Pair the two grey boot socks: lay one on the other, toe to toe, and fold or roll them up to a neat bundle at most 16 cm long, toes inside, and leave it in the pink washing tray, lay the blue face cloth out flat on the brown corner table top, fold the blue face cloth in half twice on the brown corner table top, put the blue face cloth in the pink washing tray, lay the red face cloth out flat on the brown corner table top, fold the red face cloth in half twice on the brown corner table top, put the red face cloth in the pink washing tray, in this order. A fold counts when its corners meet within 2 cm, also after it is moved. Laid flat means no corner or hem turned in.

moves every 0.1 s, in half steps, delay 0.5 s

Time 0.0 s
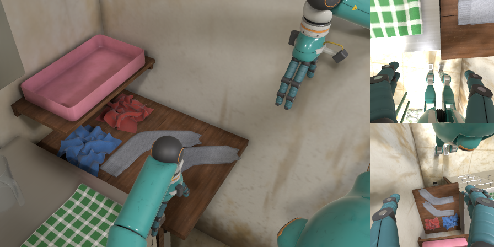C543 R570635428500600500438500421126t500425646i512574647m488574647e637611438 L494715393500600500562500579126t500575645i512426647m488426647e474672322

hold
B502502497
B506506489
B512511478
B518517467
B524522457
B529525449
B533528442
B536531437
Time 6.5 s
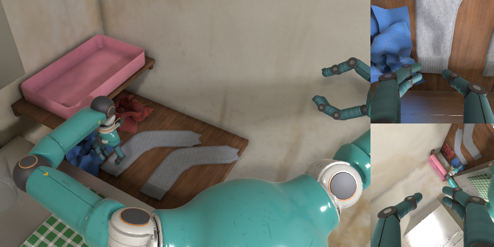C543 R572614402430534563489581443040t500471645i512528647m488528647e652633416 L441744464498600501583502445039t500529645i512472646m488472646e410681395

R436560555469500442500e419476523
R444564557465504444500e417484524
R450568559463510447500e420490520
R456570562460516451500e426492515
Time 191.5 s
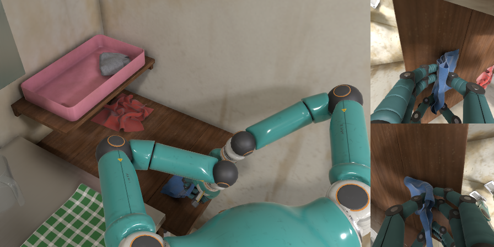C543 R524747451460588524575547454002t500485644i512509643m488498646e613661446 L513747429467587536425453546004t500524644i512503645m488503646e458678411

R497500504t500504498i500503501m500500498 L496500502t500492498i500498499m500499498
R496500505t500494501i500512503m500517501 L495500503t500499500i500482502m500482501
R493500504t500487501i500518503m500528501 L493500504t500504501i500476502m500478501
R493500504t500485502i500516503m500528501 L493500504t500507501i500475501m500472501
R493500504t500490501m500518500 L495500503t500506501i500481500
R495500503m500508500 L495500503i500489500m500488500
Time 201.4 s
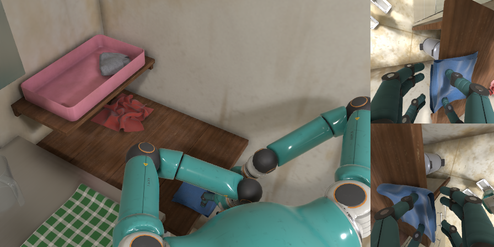C543 R539757441458589519576546454042t500463646i512522647m488522647e627669442 L528757420465588532424454546040t500535646i512477646m488477646e476687413

Ri500495500m500495500 L500500500t500499500i500505500m500505500
Rt500501500i500495500m500495500 Lt500499500i500505500m500505500
Ri500494500m500495500 Lt500499500i500505500m500505500
Rt500501500i500494500m500495500 Li500505500m500505500
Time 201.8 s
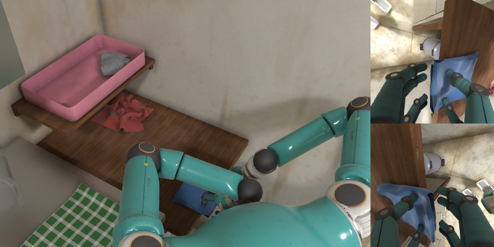C543 R539758441458589519576546454037t500463646i512517647m488517647e627669442 L528757419465588531424454546035t500535646i512483646m488483646e476687413

Rt500501500i500494500m500495500 Li500505500m500505500
Ri500494500m500495500 L500502500i500505500m500505500
Ri500494500m500495500 Li500505500m500505500
Ri500495500m500495500 Li500505500m500505500
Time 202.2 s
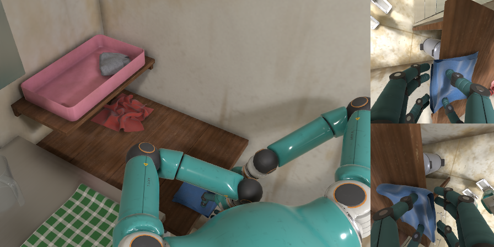C543 R539758441458589519576546454032t500463645i512511647m488511647e627669442 L528757419465588531424454546030t500535645i512488647m488488647e476687413

Ri500498499m500499499 L500504500i500505500m500505500
R500502500t500508499i500495497m500495498 Lt500496500i500502499m500502499
Rt500514497i500491495m500492495 L500502500t500489498i500506497m500506497
Rt500518497i500490495m500490495 Lt500483497i500509495m500509495
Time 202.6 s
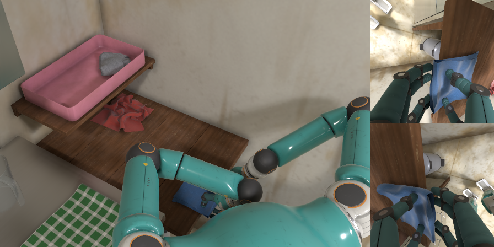C543 R539758441458589519576546454026t500463645i512504647m488506647e627669442 L528757419465588531424454546024t500535646i512494647m488494647e476687413

Rt500515497i500492496m500492496 Lt500483496i500509495m500509495
Rt500513497i500494497m500494498 Lt500485496i500508496m500508496
R503504501m500495499 L500504500t500487497i500506498
R501500502 L498500501
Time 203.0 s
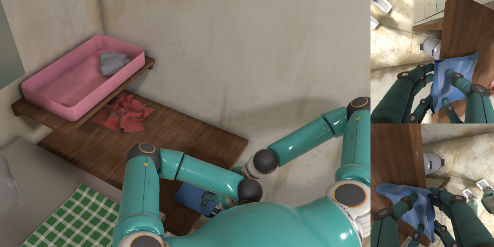C543 R539758441458589519576546454019t500464645i512499646m488501646e627669442 L528757419465588531424454546020t500535646i512498646m488498646e476687413

R498498501t500512498m500495498 L496496502m500505498
R496494502 L496494502t500488497i500506498m500506498
R496492505 L495492503t500488497
R496492505t500511497 L495492503
R496494505m500495498 L497494504t500488496i500506497
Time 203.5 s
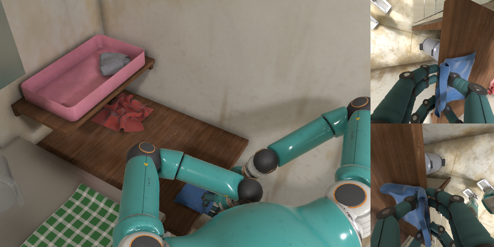C543 R539757441458588519576546454005t500472644i512494643m488494643e627668442 L528756420465588532424453546004t500527644i512505643m488505643e476687413

L499496503
Rt500510497
hold
Lt500488496
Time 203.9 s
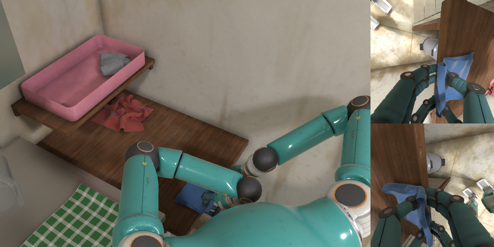C543 R538755441458589519576546454002t500475644i512494643m488494643e627667442 L527755420465588531424454546003t500525645i512505644m488505644e475686413

hold
hold
R491478505493502495500 L488478507494502492500
R480454513487504489500 L474454514486504483500
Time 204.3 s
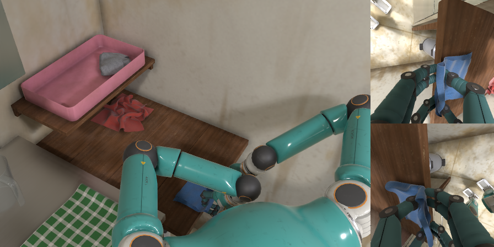C543 R538755442458589519576546454001t500475644i512493643m488493643e626667442 L527754420465589531424454546003t500525645i512505644m488505644e474686413

R467432520482504483500 L461432521482504475500
R464420522478506480500e446424502 L455420526479506473500
R460412524478510485500 L449416532481512474500
R458414523478516489500 L448418535486518478500
R459422522482526496500 L448426542493528488500
R460430524488534502500 L444430548503536496500
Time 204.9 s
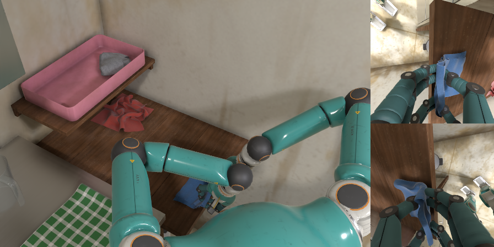C543 R535748444464592514578538450000t500476644i512493643m488493643e623661443 L523747422474593526421464550003t500525645i512505644m488505644e467682413

R460436524489538506500 L444434548507540501500
R460436524491540509500 L445436550509540500500
R460436524493540508500 L445438550509540500500
R462438523493540508500e475468491 L443438551510542501500
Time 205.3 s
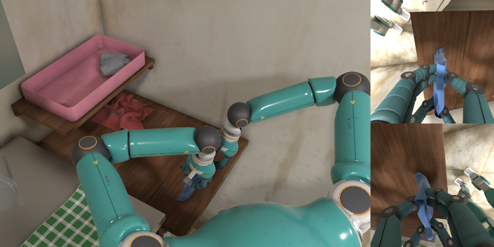C543 R525727450473596502573521434000t500476644i512493643m488494644e611647443 L511727431495599516425486565003t500525644i512505644m488504645e442671403

R463438524493540508500 L445436550510542501500
R464438526493540508500 L448436551511542503500e481474476
R465436528494538510500 L454436554512540505500
R469436528496538509500 L462436557513540507500
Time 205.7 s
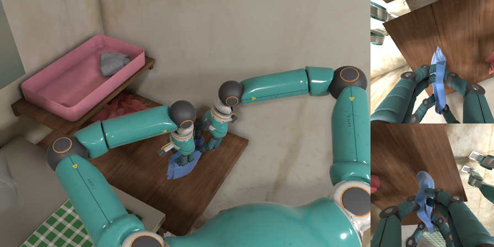C543 R518714454469595503552519417000t500476644i512493643m488494644e608644442 L500715441500598521444482581003t500525644i512505644m488504645e434666397

R476438531496538509500 L470436559515538508500
R480434534498538513500 L478434560519538510500
R484436534500538513500 L485436560521536514500
R488436536500536513500 L492436561522534515500
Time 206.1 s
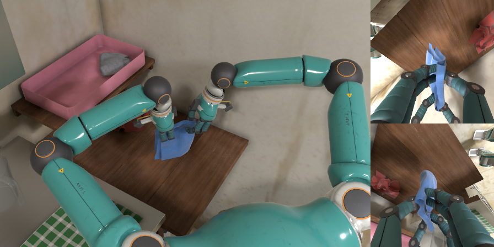C543 R508698461464593509519517403000t500476644i512493643m488494644e601636439 L487698454507596529476474593003t500524644i512505644m488504645e427659391

R490438537499536512500 L496436564522532515500
R490438537499536512500 L498438564524532515500
R489440538502534512500 L496440564525532516500
R489442538502534512500 L496442564526530515500
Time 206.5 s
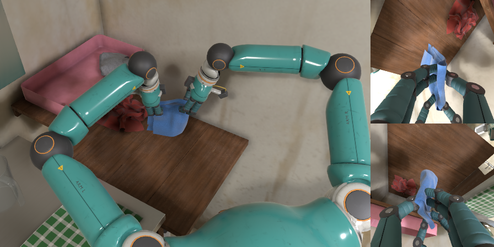C543 R504686468461590516493515401000t500476644i512493643m488494644e599632438 L482686466510593537502463593002t500524644i512505644m488504645e429656391

R489448542500534513500 L495448566528528514500
R485456549501532515500 L493458567530528513500
R483468552504528516500 L492468570533526510500
R479476554504526516500 L491476573536522508500
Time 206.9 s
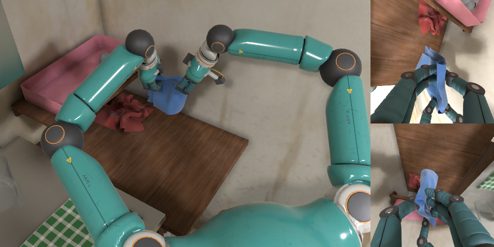C543 R501670477458586529462512408000t500476644i512493643m488494644e595625434 L481670482511585551532449580002t500524644i512505644m488504645e436650396

R478484557502524517500 L491486573538518507500
R478492560503522519500 L489494572540518506500
R479494559504520516500 L490496571539516504500
R480494556504520516500 L491496568536516503500
